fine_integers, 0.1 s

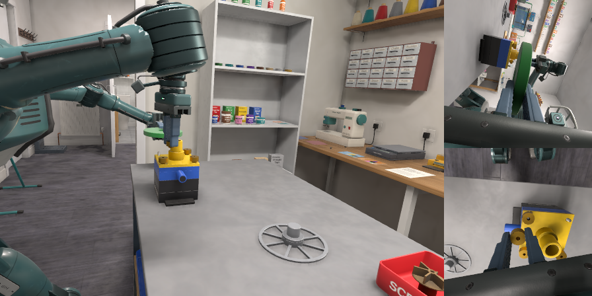R 426 -48 176, -1 -1 -100, -16 99 -1, 23. L 504 303 141, -15 -99 1, 1 0 100, 16. Base. Camera 203 -714 323, 48 85 -22, 88 -48 6
42559,-4799,17565,2458,-31181,102,2308,50404,30305,14104,15629,-1054,-1267,1578,0,0,0

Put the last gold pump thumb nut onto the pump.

42524,331,19365,9023,-29965,145,26,50388,30309,14115,15598,-1043,-1269,1375,-11,-12,0
